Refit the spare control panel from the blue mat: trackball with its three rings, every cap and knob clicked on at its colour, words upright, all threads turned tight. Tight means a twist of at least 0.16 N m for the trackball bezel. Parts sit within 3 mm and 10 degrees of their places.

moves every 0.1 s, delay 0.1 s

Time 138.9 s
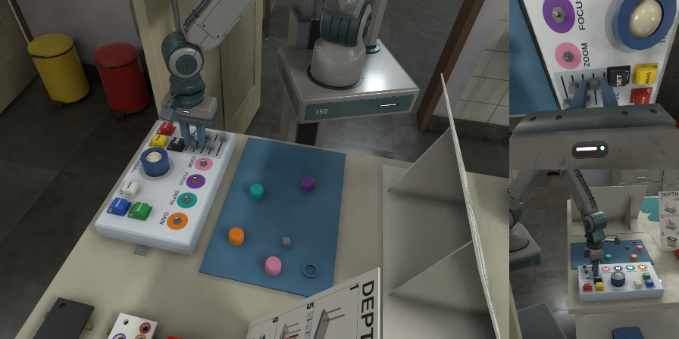C547 R470651413500600501403500524023e533537437

R500496500
R500489500
R505483494499499500500
R514481483500498499500
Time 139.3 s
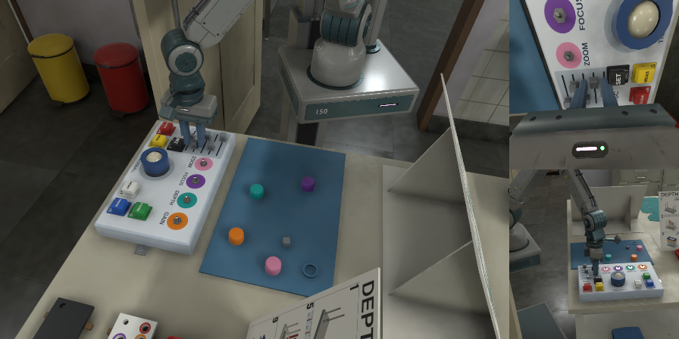C547 R470649413500600501403500524023e534536438

R524484471500497499503
R530490464500496500500
R533496460500495500500e521501489
R535500459500495500500e520504486
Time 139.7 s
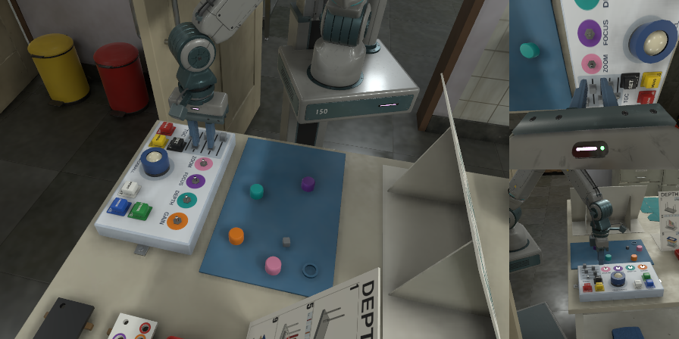C547 R478643403501600500402501520023e540534438

R535502458500495500500
R535503459500495500500
R534504459500495500500
R534506459500495500500
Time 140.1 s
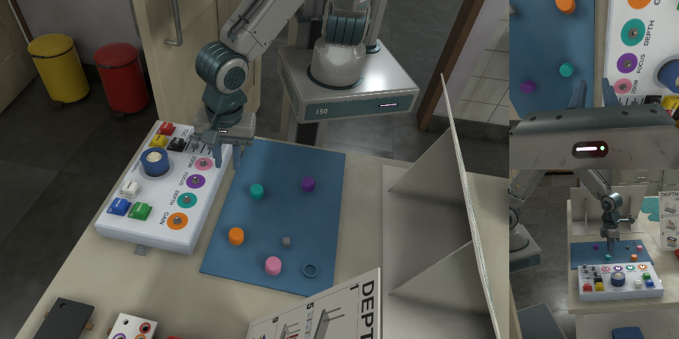C547 R492643386500600501401500513026e548536432

R534507460499495499500
R535507460499495499500
R534508459500495500500
R534510459500495500500
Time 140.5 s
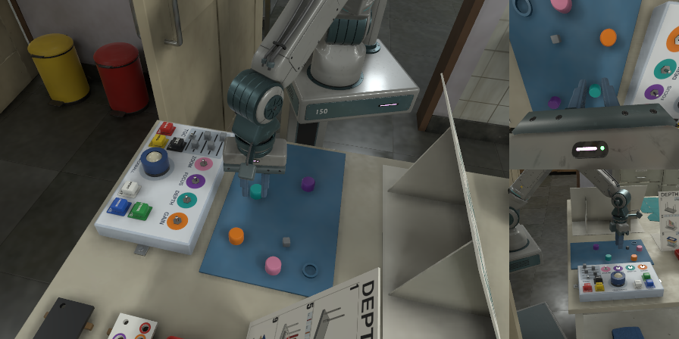C547 R506645369501600501400501506026e553540426

R531512464500496500500
R524511471499496500500
R516510480499497500500e508513488
R509508489
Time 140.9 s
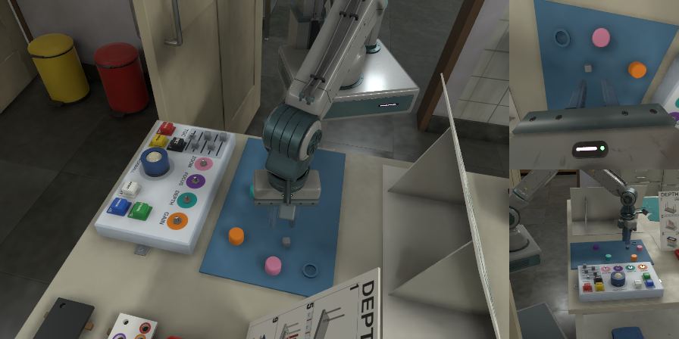C547 R518650355500600501400500500026e558547418

R504505496
R501502499
hold
hold
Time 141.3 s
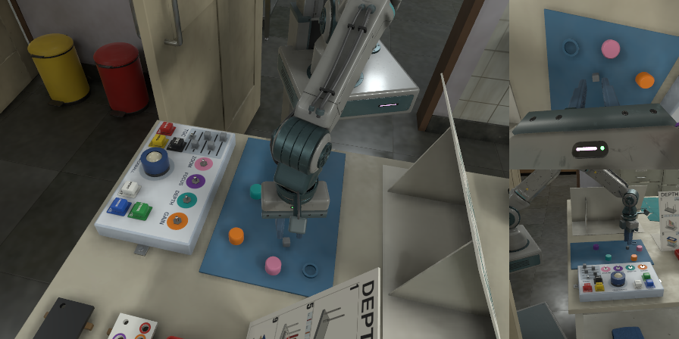C547 R520652352500600500400500499026e559549416

hold
R498507500500502500500
R496514500501505500500
R497518500
R499516500500502500500
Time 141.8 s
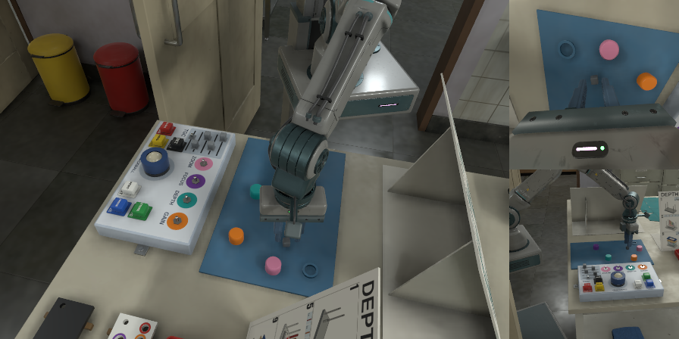C547 R519656351500600501400500503026e559551415

R500511500
R499507500
hold
R500501501
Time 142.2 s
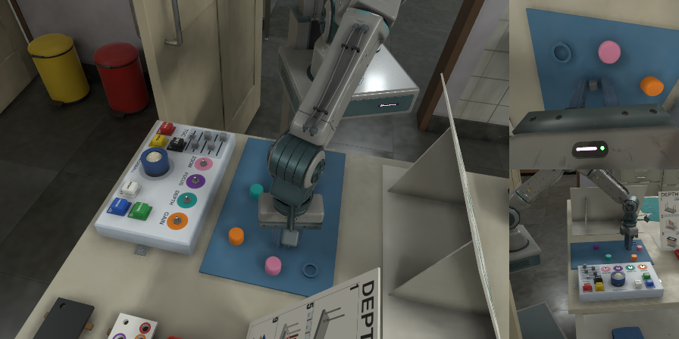C547 R519660351501600501400500503026e558553413

hold
R500500500500500500474
hold
hold
